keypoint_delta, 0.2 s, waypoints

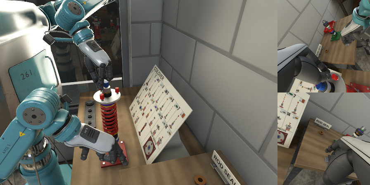R -95 409 328, 2 99 14, 99 0 -16, 72, tips 15 -12 123, 16 105 124, 6 44 74. L -121 271 499, 0 100 0, -85 0 53, 0, tips 14 -39 125, 18 -51 125, 6 -44 72. Base. Camera 1329, 0 51 86, 100 0 0

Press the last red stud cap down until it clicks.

R500500500504500499496500501t500500500i500500500m500500500 L500496500t501497499i500499500m500500500 B500500500
